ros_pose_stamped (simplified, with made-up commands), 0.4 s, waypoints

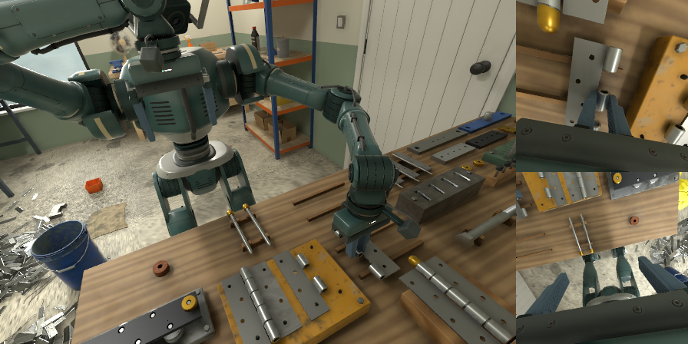R 351 -38 330, 0 0 -100, 0 -100 0, 110. L 572 235 40, 0 0 -100, 1 -100 0, 18. Base. Camera 820 -66 509, -77 28 -57, 41 91 -10
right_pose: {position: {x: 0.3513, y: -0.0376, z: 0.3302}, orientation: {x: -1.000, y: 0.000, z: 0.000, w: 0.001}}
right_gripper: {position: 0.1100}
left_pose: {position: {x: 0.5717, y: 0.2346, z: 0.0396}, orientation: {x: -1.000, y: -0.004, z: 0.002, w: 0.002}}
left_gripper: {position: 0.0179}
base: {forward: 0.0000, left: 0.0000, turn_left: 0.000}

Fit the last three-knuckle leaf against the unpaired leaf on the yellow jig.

right_pose: {position: {x: 0.3506, y: -0.0379, z: 0.3302}, orientation: {x: -1.000, y: 0.000, z: -0.001, w: 0.001}}
left_pose: {position: {x: 0.5619, y: 0.2140, z: 0.0874}, orientation: {x: -1.000, y: -0.004, z: 0.002, w: 0.003}}
left_gripper: {position: 0.0000}
base: {forward: -0.0003, left: 0.0000, turn_left: 0.000}
